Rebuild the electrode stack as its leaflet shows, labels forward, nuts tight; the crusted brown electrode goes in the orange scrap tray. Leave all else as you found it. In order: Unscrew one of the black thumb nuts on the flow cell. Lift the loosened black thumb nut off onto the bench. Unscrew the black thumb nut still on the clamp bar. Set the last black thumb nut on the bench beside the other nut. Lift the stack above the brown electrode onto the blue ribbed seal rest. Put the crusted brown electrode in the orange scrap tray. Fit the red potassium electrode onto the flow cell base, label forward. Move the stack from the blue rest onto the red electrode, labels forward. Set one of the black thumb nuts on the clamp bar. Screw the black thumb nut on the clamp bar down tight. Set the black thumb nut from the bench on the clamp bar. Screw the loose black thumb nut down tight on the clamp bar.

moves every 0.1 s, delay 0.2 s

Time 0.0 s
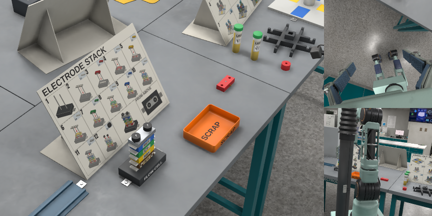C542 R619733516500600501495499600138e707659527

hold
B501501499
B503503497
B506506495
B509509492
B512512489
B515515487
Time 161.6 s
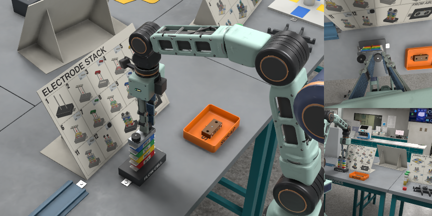C542 R494753521500600501564500577024e566663474

R501500500500555500500
R501500500499555500500
R501500500499555500500
R501500500500555500500
R501500500500555500500
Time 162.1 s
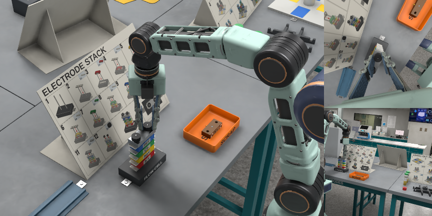C542 R494753522500600501600500493024e565663473

R501500500500555500500
R501500500500555500500
R501500500500555500500
R501500500500555500500
R501500500500551500500
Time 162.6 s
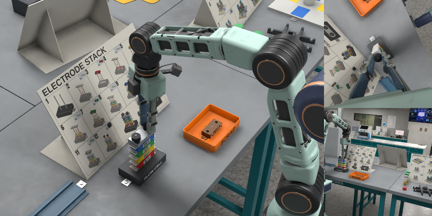C542 R494753521500600500544500410024e564663471

R501500500500532500500
hold
hold
R501500500499500500500
hold
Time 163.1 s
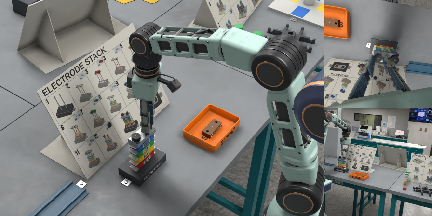C542 R494753521500600501476501403024e563663470

hold
R501500500500497500510
R501500500500492500500
R500500500499474500500
R499500500499455500500
R499500500500447500500
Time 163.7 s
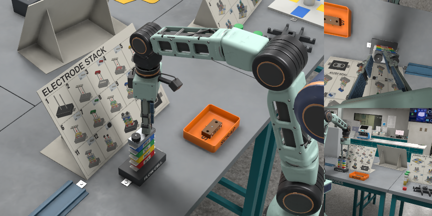C542 R494753521500600501485501401034e564663470

R500500500500446500500
R500500500500445500500
R500500500500445500500
R500500500500446500500
R500500500500446500500
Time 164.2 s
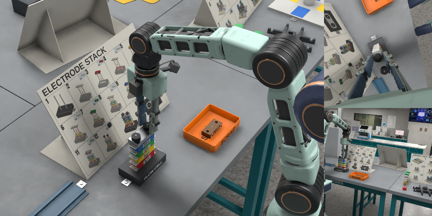C542 R494753522500600500576500434034e564663472

R500500500500445500500
R500500500500445500500
R500500500500446500500
R500500500500445500500
R500500500500445500500
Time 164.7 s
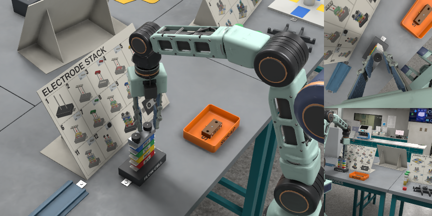C542 R494753521500600500595499531034e565663473

R500500500500446500500
R500500500500446500500
R500500500500446500500
R500500500500446500500
R500500500500445500500
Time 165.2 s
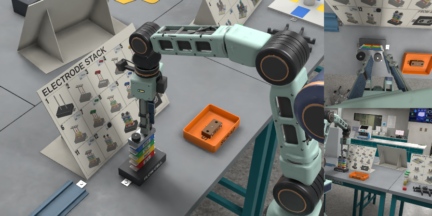C542 R494753521500600500522500598034e566663474

R500500500500445500500
R500500500500445500500
R500500500500446500500
R500500500500446500500
R500500500500446500500
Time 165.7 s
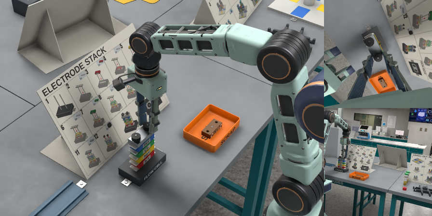C542 R494753521500600500427500568034e567663476

R500500500500445500500
R500500501500445500500
R500500500500444500500
R500500500500445500500
R500500500500449500482
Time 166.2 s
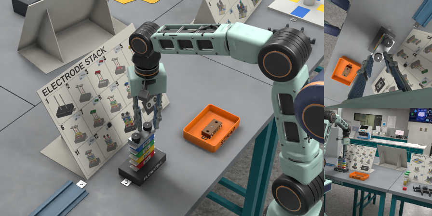C542 R494753522501600500404501473034e568663478

R500500500500467500500
R500500500500490500500
R501500500500519500500
R501500500500543500500
R501500500500554500500
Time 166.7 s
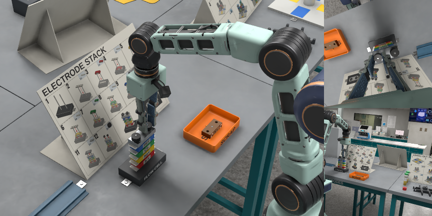C542 R494753521501600500434501425025e568663479

R501500500500556500500
R501500500500556500500
R501500500500555500500
R501500500500555500500
R501500500500556500500
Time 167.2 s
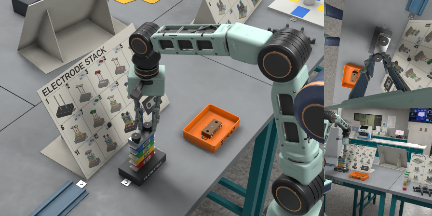C542 R494753521500600500403500526024e567663477

R501500500500556500500
R501500500500555500500
R501500500500555500500
R501500500500556500500
R501500500500555500500
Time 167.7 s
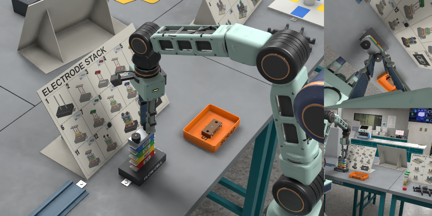C542 R494753521500600500465500594024e567663476

R501500500500555500500
R501500500500555500500
R501500500500555500500
R501500500500555500500
R501500500500554500500
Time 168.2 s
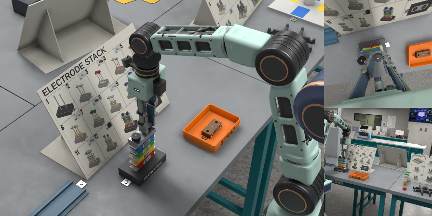C542 R494753521500600500564500577024e566663474

R501500500500554499500
R501500500500556500500
R501500500500555500500
R501500500500555500500
R501500500499555500500
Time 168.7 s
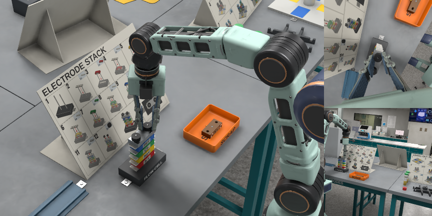C542 R494753521500600501597500475024e565663472

R501500500499555500500
R501500500500555500500
R501500500500556499500
R501500500500555499500
R501500500500551499500
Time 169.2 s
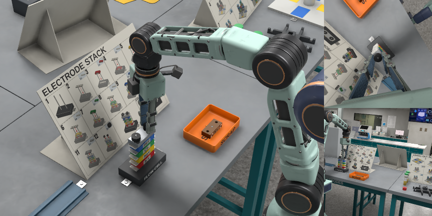C542 R494753521500600500536500407024e564663471

R501500500500532500500
R501500500500512500500
hold
hold
R501500500500497499510
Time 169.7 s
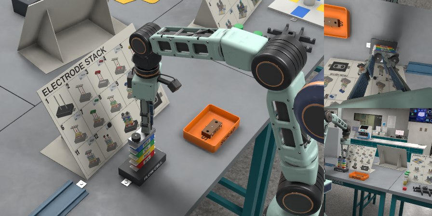C542 R494753521500600501477501403024e563663470

R501500500500492499500
R501500500500474500500
R500499500500455500500
R499500500500447500500
R499500500500445500500
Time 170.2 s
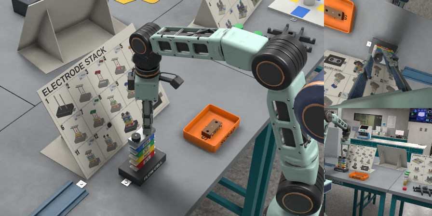C542 R494753521500600501504501400034e564663471

R500500501500445500500
R500500500500445500500
R500500500500445500500
R500500500500446500500
R500500500500446500500
